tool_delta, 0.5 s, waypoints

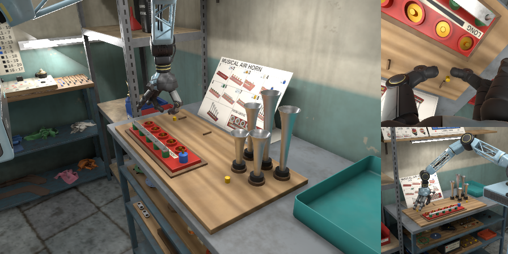R -122 434 1097, -2 100 0, -83 -2 56, 24, tips 0 -25 157, 30 125 157, 0 23 160, -30 123 158. Base. Camera 523, -2 42 91, 100 4 0

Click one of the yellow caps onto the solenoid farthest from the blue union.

R428518529502498560500t500500500i500500500m500500501r500502498 B500500500
